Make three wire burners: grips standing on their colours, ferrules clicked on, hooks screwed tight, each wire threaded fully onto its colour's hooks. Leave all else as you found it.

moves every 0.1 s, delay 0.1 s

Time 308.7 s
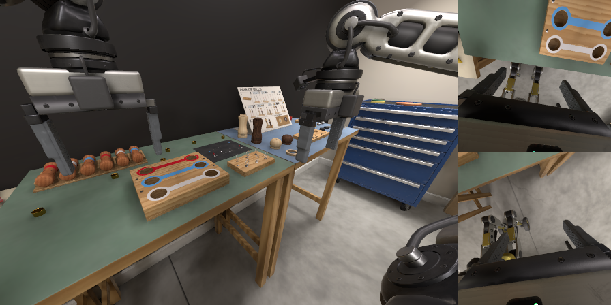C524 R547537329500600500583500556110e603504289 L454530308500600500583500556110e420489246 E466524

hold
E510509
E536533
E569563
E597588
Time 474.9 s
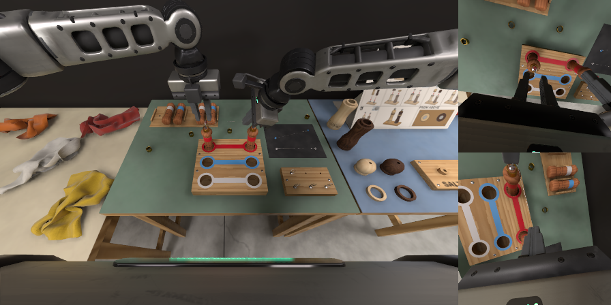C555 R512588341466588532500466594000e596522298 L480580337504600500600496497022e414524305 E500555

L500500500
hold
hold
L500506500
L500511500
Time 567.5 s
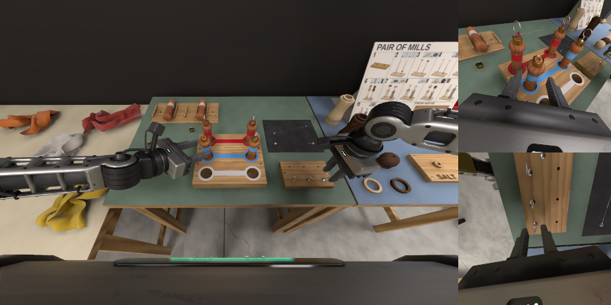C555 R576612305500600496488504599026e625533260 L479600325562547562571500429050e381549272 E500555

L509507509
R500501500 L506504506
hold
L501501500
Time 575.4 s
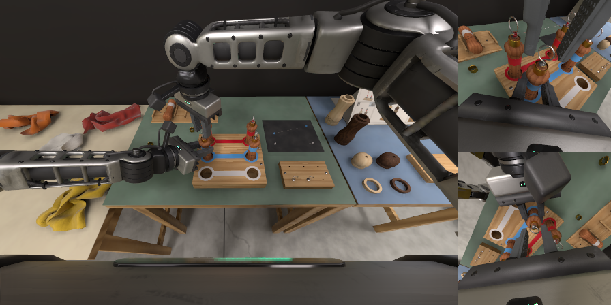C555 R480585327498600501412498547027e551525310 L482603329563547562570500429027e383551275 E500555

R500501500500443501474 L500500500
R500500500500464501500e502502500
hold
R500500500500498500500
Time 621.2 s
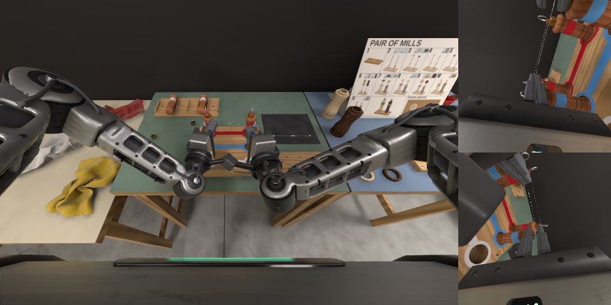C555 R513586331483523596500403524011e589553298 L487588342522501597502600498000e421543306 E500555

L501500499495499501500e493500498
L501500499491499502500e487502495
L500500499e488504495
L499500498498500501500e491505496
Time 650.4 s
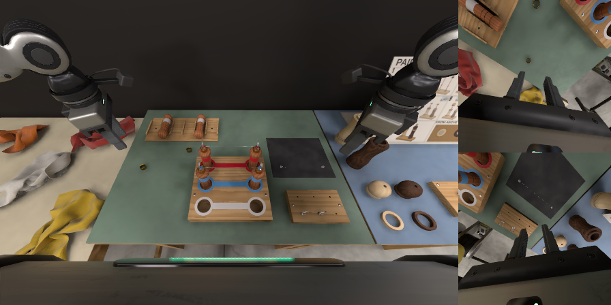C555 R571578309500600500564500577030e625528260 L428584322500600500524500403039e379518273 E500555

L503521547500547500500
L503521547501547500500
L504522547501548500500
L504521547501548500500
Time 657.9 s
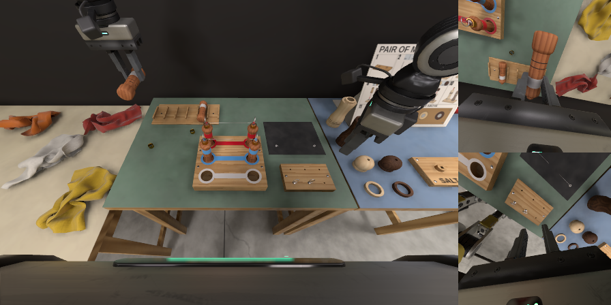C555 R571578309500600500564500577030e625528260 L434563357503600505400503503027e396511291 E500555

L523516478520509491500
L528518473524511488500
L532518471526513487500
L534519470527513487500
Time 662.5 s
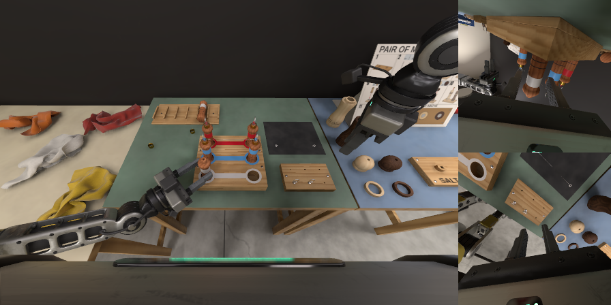C555 R571578309500600500564500577030e625528260 L482602308577500564436500577050e381569246 E500555

hold
hold
hold
L499495500
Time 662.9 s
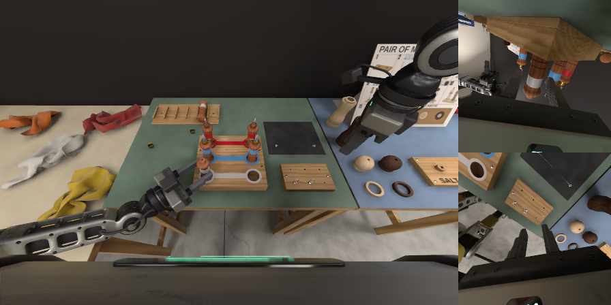C555 R571578309500600500564500577030e625528260 L481602308577500564436500577050e381569246 E500555

L499488500
L499476500
L497466503500499498500
L491463511496495494500
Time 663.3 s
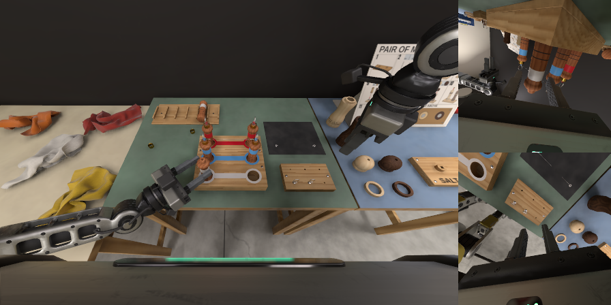C555 R571578309500600500564500577030e625528260 L481596309577500564436500577050e379566246 E500555

L484466522491491489500
L476474534485486483500
L469481544481481479500
L464487547479478477500
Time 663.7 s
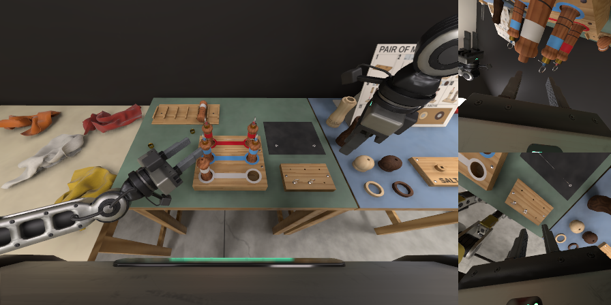C555 R571578309500600500564500577030e625528260 L475582317568498573429520567050e376561245 E500555

L460492546479477476500
L456495543478475474500
L453497539477473474500
L451499533476472474500
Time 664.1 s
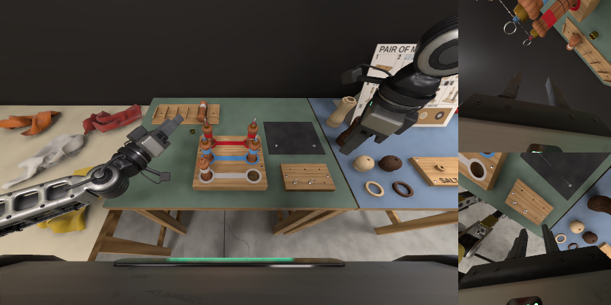C555 R571578309500600500564500577030e625528260 L456578339536507593429567523050e376560249 E500555

L450501526475470473500
L453502516474469473500e499490514
L457503507474469474500
L462503496473470476500
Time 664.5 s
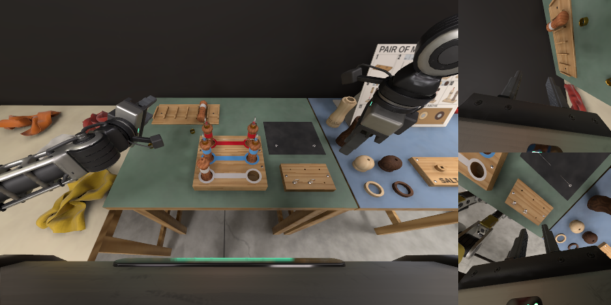C555 R571578309500600500564500577030e625528260 L435578348503535594463587469050e376556254 E500555

L468504486472470476500
L477503475470470477500
L485503466469471478500
L494502456467473479500
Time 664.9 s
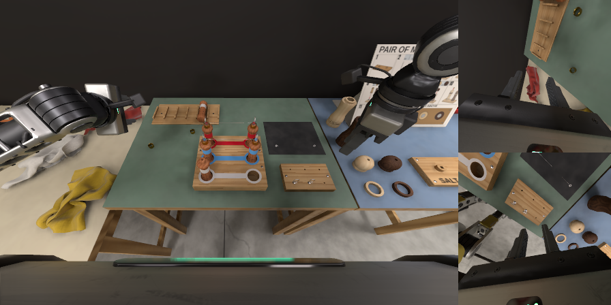C555 R571578309500600500564500577030e625528260 L423579341485572567515569429050e377554260 E500555

L501501449466475480500e502493513
L507500445467478483500e497481508
L510499446469482486500e493474502
L510499456475487489500e494478499
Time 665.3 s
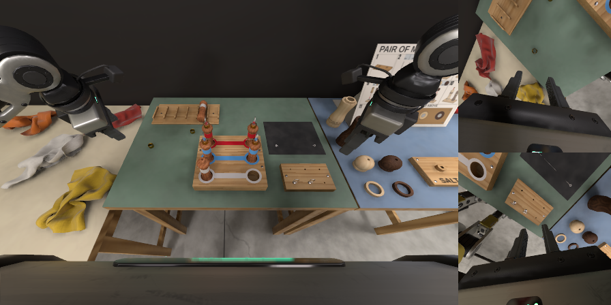C555 R571578309500600500564500577030e625528260 L424578319492597522555522419050e376547263 E500555

L507499471483492493500e496487498
L504500486492496496500e498494498
Le499499498
L501501499
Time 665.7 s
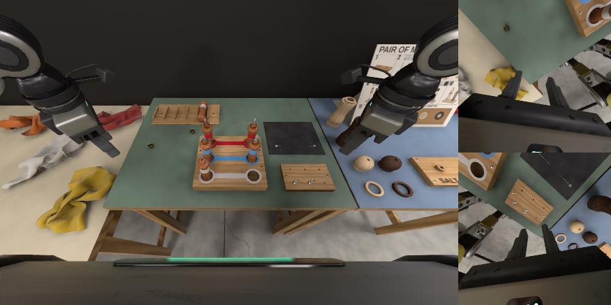C555 R571578309500600500564500577030e625528260 L426578309500600501564501423050e375544262 E500555

L500501500499500500500
hold
hold
B501500500
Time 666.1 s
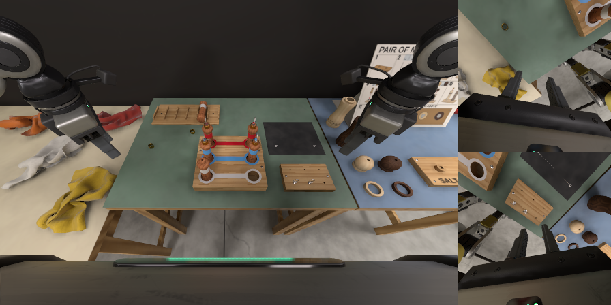C555 R571578309500600500564500577030e625528260 L426578309500600500564500423050e375544262 E500555

B510500500
B525500500
B540500500
B549500500
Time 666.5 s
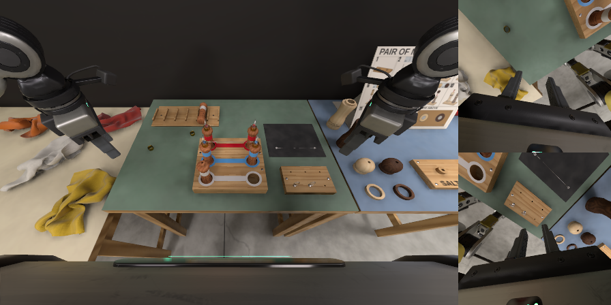C555 R571578309500600500564500577030e625529263 L426578309500600500564500423050e375544266 E500555

L500500501500500500500 B548500500
B538500500
B521500500
L500499498
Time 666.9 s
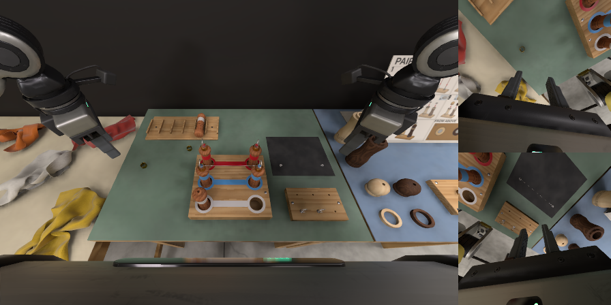C555 R571578308500600499564501577030e625528260 L426578308500600500564500423050e375544262 E500555

hold
hold
hold
hold
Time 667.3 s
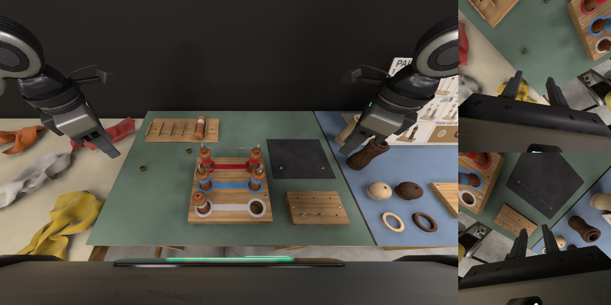C555 R571578309500600500564500577030e625528260 L426578309500600500564500423050e375544263 E500555

hold
hold
L504503506500505498489
L509506513500512496500
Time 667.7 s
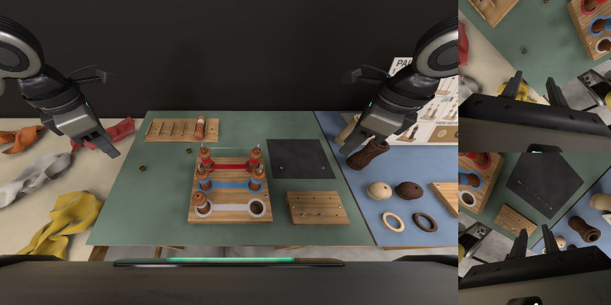C555 R571578309500600500564500577030e625528260 L426578309500600500563500423049e375545263 E500555

L517511522501522494500
L523514531502530493500
L527517537502536492500
L528518540503539492500
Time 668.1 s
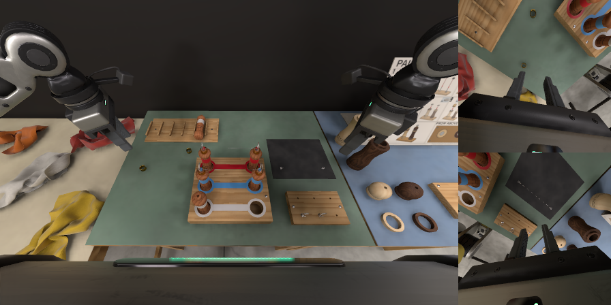C555 R571578309500600500564500577030e625528260 L434583320510600500532497405039e382551273 E500555

L528518540504540494500
L528519540506540496500
L528519541506541497500
L527519541506542499500
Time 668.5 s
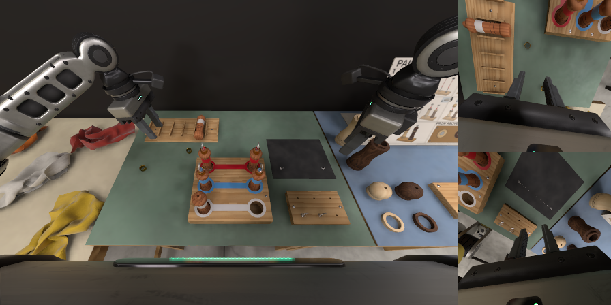C555 R571578309500600500564500577030e625528260 L446592337517598497473501404039e395556286 E500555

L526518541507542500500
L526518540508542502500
L525519541507543504500
L524519541507543505500
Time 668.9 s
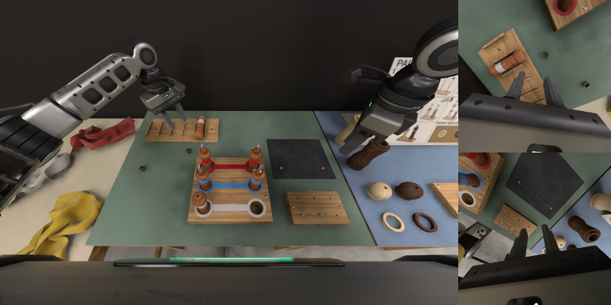C555 R571578309500600500564500577030e625528260 L458600354513599495422508438039e413555299 E500555

L523517539507541506500
L520515534506537507500
L515511526504527506500
L509507518503518504500
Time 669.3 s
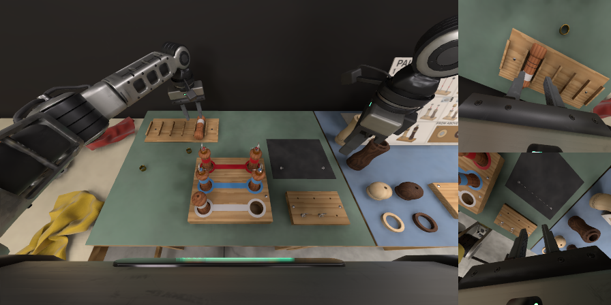C555 R571578309500600500564500577030e625528260 L466606368504600497401504486039e429552306 E500555

L504503509502509502500
hold
hold
hold
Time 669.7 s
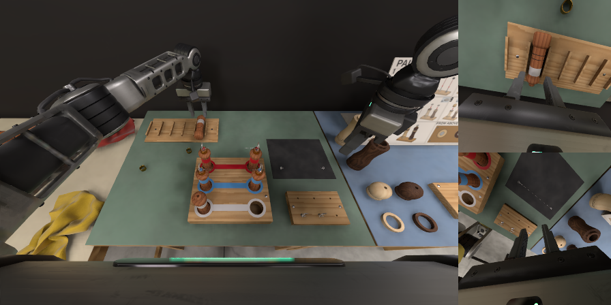C555 R571578309500600500564500577030e625528260 L469608372500600500400500503039e437550308 E500555

hold
hold
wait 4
L500507500
L500515500501499500500
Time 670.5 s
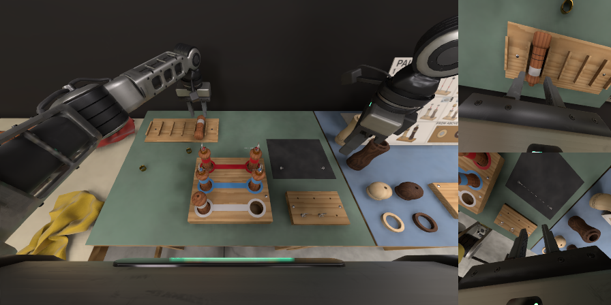C555 R571578309500600500564500577030e625528260 L469608372500600500400500502039e437550308 E500555

L500522499
L500523500500499500500
L500519500
L500513500
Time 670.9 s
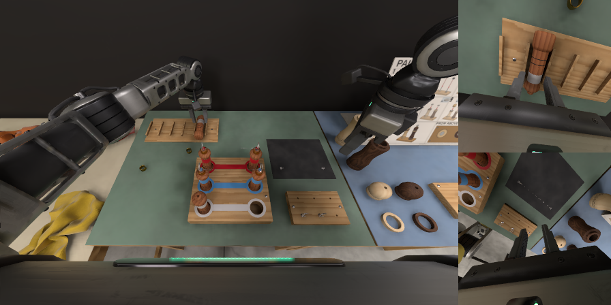C555 R571578309500600500564500577030e625528260 L469618372500600500400500501039e439553307 E500555

L500506500
hold
hold
L500500500500500500461
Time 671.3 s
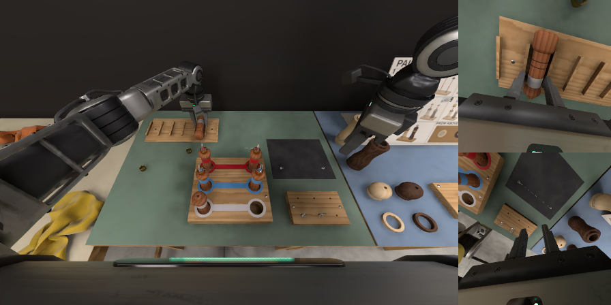C555 R571578309500600500564500577030e625528260 L469620372500600500400500501039e440554307 E500555

hold
hold
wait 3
L500495501
L499487500
